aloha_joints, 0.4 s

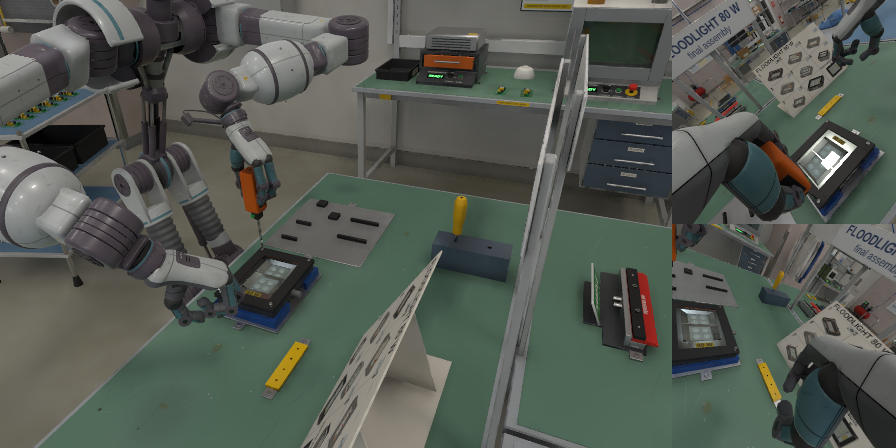R joints 81 77 -75 84 115 -52 -52, 674 -554 967, 1 1 -100, 69 72 1, 5, tips 24 40 134, 26 76 135, 9 54 92. L joints 103 11 -99 120 46 -91 102, 505 -199 1021, 0 0 -100, -98 18 0, 35, tips 31 -29 153, 33 -86 155, 9 -81 153. Torso joints 523. Base. Camera 1209 -996 1550, -44 73 -51, 87 50 -3
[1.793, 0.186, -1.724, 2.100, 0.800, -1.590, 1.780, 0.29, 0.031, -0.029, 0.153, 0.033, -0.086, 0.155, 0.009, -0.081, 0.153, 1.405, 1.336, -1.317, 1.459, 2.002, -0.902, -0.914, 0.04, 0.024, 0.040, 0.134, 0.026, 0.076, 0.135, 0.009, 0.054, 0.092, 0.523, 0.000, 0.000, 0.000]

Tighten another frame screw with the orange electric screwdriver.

[1.808, 0.083, -1.698, 1.992, 0.830, -1.551, 1.711, 0.16, 0.034, -0.067, 0.140, 0.031, -0.064, 0.148, 0.008, -0.066, 0.147, 1.405, 1.336, -1.318, 1.458, 2.003, -0.902, -0.915, 0.04, 0.024, 0.040, 0.134, 0.026, 0.076, 0.135, 0.009, 0.054, 0.092, 0.523, 0.000, 0.000, 0.000]
